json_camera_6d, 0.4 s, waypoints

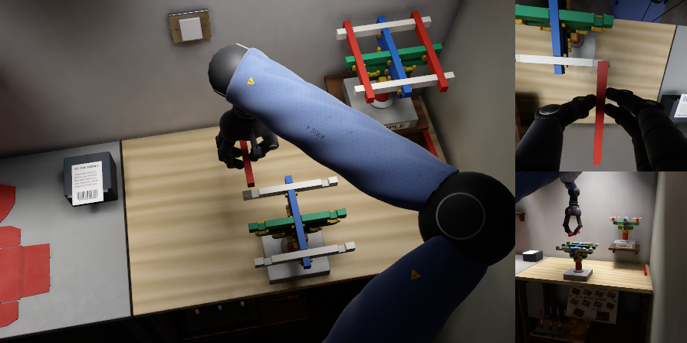R -26 -35 1236, -5 47 88, -98 13 -12, 10, tips 0 -18 176, 15 15 178, -15 15 178. Base. Camera 1343, -1 -47 -88
{"arm": {"position": [-0.026, -0.035, 1.236], "rotation": [0.168, 0.872, -0.460, -0.985, 0.126, -0.119], "gripper": 0.010, "thumb": [0.000, -0.018, 0.176], "index": [0.015, 0.015, 0.178], "middle": [-0.015, 0.015, 0.178]}, "base": [0.000, 0.000, 0.000]}

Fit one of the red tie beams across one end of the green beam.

{"arm": {"position": [0.005, 0.100, 1.188], "rotation": [0.168, 0.871, -0.462, -0.985, 0.126, -0.121], "gripper": 0.000, "thumb": [0.000, -0.007, 0.172], "index": [0.015, 0.007, 0.175], "middle": [-0.015, 0.007, 0.175]}, "base": [0.000, 0.000, 0.000]}
